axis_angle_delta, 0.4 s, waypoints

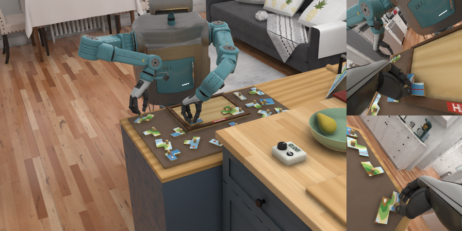R 440 -219 59, 0 0 -100, 51 -86 0, 18, tips 15 30 124, 24 63 125, 7 64 126. L 583 -15 56, -1 0 -100, 63 77 0, 4, tips 15 -36 125, 24 -54 125, 6 -56 126. Base. Camera 2191 -370 968, -87 15 -48, 20 98 -6

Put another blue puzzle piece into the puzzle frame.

right position: 0.0 0.0 0.0; rotation: -0.11 0.39 0.91 0.4; gripper: 1.9; thumb: 0.0 0.0 0.0; index: 0.0 0.1 0.0; middle: 0.0 0.0 0.0
left position: -0.2 0.0 -0.7; rotation: -0.01 0.22 -0.98 3.5; gripper: 0.0; thumb: 0.0 -0.4 -0.1; index: 0.0 0.1 0.1; middle: 0.0 0.3 -0.1
base: 0.0 0.1 0.0
